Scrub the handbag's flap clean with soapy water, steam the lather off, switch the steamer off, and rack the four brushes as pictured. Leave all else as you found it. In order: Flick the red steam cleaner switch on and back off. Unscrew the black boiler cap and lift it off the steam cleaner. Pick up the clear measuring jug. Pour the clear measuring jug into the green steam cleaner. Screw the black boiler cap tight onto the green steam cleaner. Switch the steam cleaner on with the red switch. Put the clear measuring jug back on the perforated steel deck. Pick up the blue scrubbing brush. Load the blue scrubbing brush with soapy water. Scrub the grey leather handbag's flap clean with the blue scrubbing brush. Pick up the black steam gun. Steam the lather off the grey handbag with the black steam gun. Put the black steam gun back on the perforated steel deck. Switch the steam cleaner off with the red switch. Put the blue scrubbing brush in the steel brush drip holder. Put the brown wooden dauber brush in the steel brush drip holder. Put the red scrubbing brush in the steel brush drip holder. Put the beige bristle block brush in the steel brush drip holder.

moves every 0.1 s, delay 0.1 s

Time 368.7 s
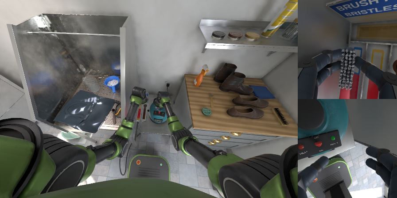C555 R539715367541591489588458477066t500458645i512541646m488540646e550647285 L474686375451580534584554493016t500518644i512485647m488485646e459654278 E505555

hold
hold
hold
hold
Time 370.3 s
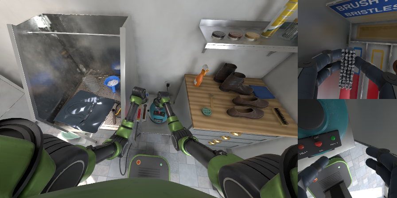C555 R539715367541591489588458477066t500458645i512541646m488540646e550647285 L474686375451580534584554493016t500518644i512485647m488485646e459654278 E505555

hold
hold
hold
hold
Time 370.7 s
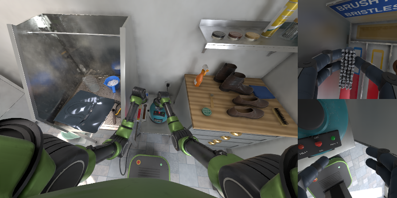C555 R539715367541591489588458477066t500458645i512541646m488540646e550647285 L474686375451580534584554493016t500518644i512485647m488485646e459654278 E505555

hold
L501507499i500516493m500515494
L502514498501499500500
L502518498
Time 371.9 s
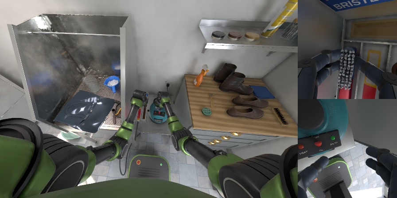C555 R539715367541591489588458477066t500458645i512541646m488540646e550647285 L475693375451580535584554494016t500517644i512484647m488484646e458655277 E505555

hold
hold
hold
hold
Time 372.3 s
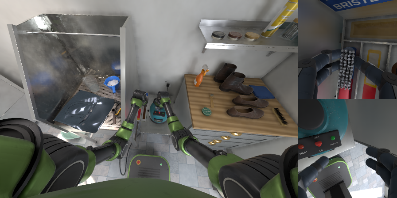C555 R539715367541591489588458477066t500458645i512541646m488540646e550647285 L475693375451580535584554494016t500517644i512484647m488484646e458655277 E505555

hold
hold
hold
Lt500490497i500511496m500511496
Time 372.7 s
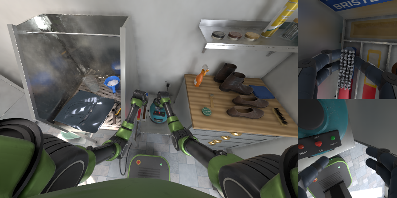C555 R539715367541591489588458477066t500458645i512541646m488540646e550647285 L475693375451580535584554494016t500517644i512484647m488484646e458655277 E505555

Lt500498500i500502500m500502500
Lt500501500i500499500m500499500
Lt500503500i500498500m500498500
Lt500505500i500498499m500498499
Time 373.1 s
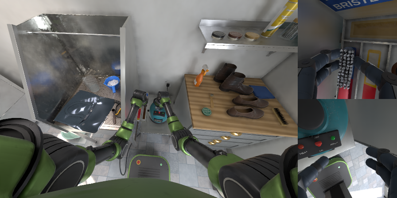C555 R539715367541591489588458477066t500458645i512541646m488540646e550647285 L475693375451580535584554494018t500517643i512481647m488481647e458655277 E505555

Lt500509501i500494499m500494499
Lt500512502i500493499m500493499
L500502498t500515503m500494500
Lt500517504i500498500m500498500
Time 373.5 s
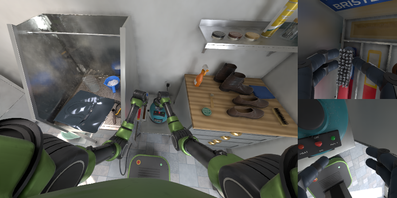C555 R539715367541591489588458477066t500458645i512541646m488540646e550647285 L475693375451580535584554494027t500518642i512474646m488475646e459655277 E505555

Lt500519504
R504496492501500497500 L501500497t500520504
R514488474502501490500 L502493495t500522504
R525479455503501484500 L502486493t500523504
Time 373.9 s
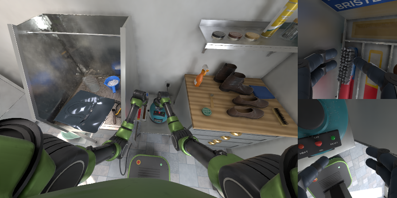C555 R540714366543590489587456476066t500458645i512541646m488540646e550649282 L475693375451580535584554494030t500521643i512474646m488474646e459655277 E505555

R532473442504501480500 L503481491t500522503
R534469437505502478500 L502478490t500515502
R534468436506502478500 L502475491t500492499
R534468436506502478500 L501478493t500485499
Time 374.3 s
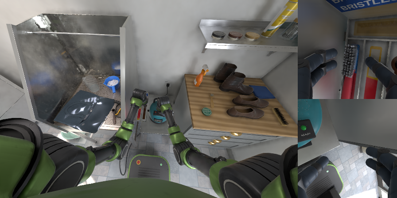C555 R550705348561579493575440473066t500458645i512541646m488540646e553656261 L475687372451580535584554494052t500543647i512474646m488475646e458655276 E505555

R533468437505501478500 L500485495t500486498
R534468437505502479500 Lt500492499
R533467437505502479500
R534467437505502480500
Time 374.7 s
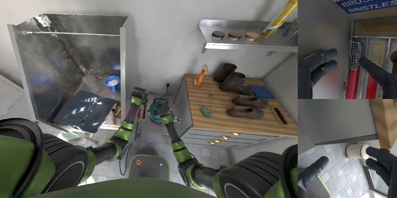C555 R563693325579561497557425466066t500458645i512541646m488540646e559659241 L475682371451580535584554494036t500527645i512474646m488475646e459655276 E505555

R534467437505501480500
R534467438504501480500
R534467438504501481500
R530470446504501483500
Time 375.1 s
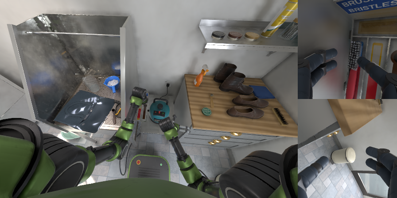C555 R574682305591542499539416461066t500458645i512541646m488540646e569656222 L475682371451580534584554494035t500527645i512474646m488475646e459655277 E505555

R520480464
hold
L500500500
hold
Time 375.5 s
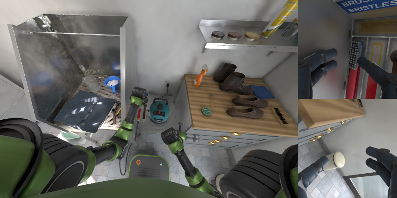C555 R579677296594534500531414459066t500458645i512541646m488540646e574653215 L475682372451580535584554494035t500527645i512474646m488475646e458655277 E505555

hold
hold
hold
hold
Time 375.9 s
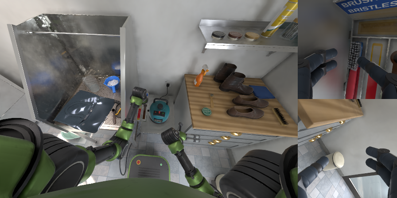C555 R579677296594533499530414459066t500458645i512541646m488540646e575653215 L475682372451580535584554494035t500527645i512474646m488475646e459655277 E505555

hold
hold
hold
hold
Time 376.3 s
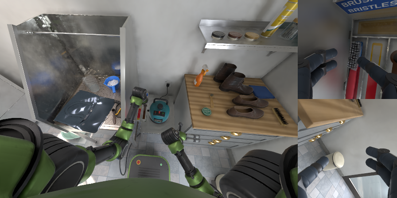C555 R579677296594533499530414459066t500458645i512541646m488540646e575653215 L475682372451580534584554494035t500527645i512474646m488475646e459655277 E505555

hold
hold
hold
hold
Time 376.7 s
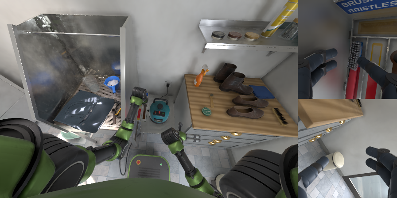C555 R579677296594533499530414459066t500458645i512541646m488540646e575653215 L475682372451580535584554494035t500527645i512474646m488475646e459655277 E505555

hold
hold
hold
hold
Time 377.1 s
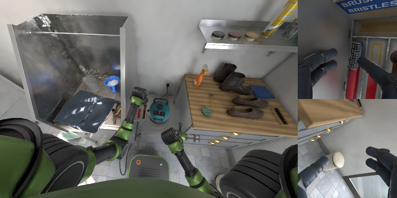C555 R579677296594533499530414459066t500458645i512541646m488540646e575653215 L475682372451580535584554494035t500527645i512474646m488475646e459655277 E505555

hold
hold
hold
hold
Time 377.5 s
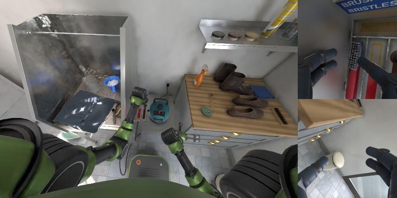C555 R579677296594533499530414459066t500458645i512541646m488540646e575653215 L475682372451580535584554494035t500527645i512474646m488475646e459655277 E505555

hold
hold
hold
hold
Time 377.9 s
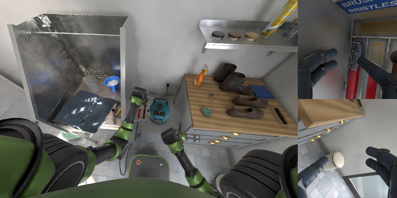C555 R579677296594533499530414459066t500458645i512541646m488540646e575653215 L475682372451580535584554494035t500527645i512474646m488475646e459655277 E505555

hold
hold
hold
hold
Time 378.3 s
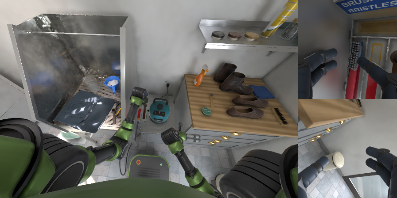C555 R579677296594533499530414459066t500458645i512541646m488540646e575653215 L475682372451580535584554494035t500527645i512474646m488475646e459655277 E505555

hold
hold
hold
hold
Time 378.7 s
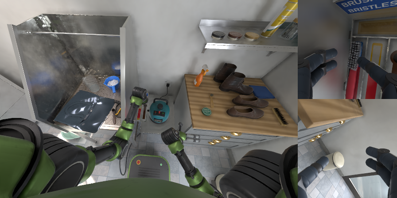C555 R579677296594533499530414459066t500458645i512541646m488540646e575653215 L475682372451580535584554494035t500527645i512474646m488475646e459655277 E505555

hold
hold
hold
hold
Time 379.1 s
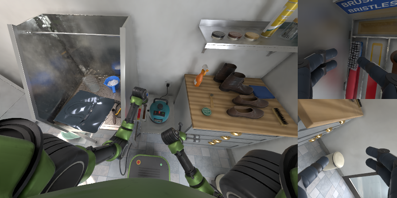C555 R579677296594533499530414459066t500458645i512541646m488540646e575653215 L475682372451580535584554494035t500527645i512474646m488475646e459655277 E505555

hold
hold
hold
hold
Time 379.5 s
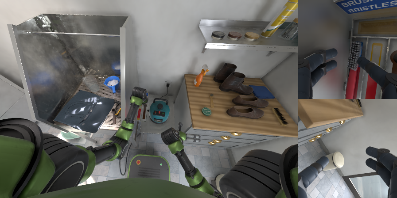C555 R579677296594533499530414459066t500458645i512541646m488540646e575653215 L475682372451580534584554494035t500527645i512474646m488475646e459655277 E505555

hold
hold
hold
hold
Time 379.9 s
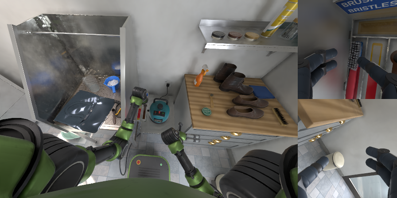C555 R579677296594533499530414459066t500458645i512541646m488540646e575653215 L475682372451580535584554494035t500527645i512474646m488475646e459655277 E505555

hold
hold
hold
hold
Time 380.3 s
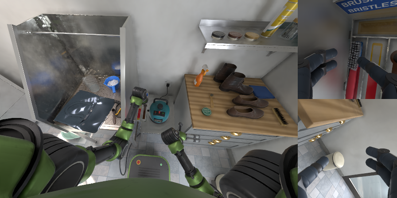C555 R579677296594533499530414459066t500458645i512541646m488540646e575653215 L475682372451580535584554494035t500527645i512474646m488475646e459655277 E505555

hold
hold
hold
hold
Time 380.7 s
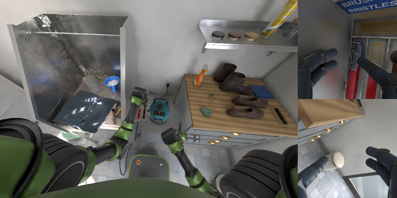C555 R579677296594533499530414459066t500458645i512541646m488540646e575653215 L475682372451580535584554494035t500527645i512474646m488475646e459655277 E505555

hold
hold
hold
hold
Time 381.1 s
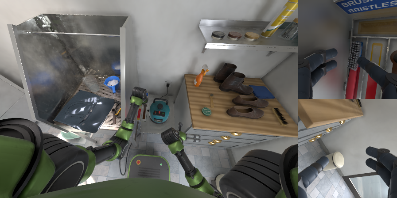C555 R579677296594533499530414459066t500458645i512541646m488540646e575653215 L475682372451580535584554494035t500527645i512474646m488475646e459655277 E505555

hold
hold
hold
hold
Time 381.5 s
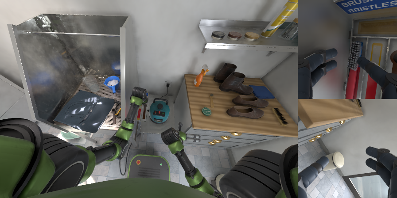C555 R579677296594533499530414459066t500458645i512541646m488540646e575653215 L475682372451580535584554494035t500527645i512474646m488475646e459655277 E505555

hold
hold
hold
hold
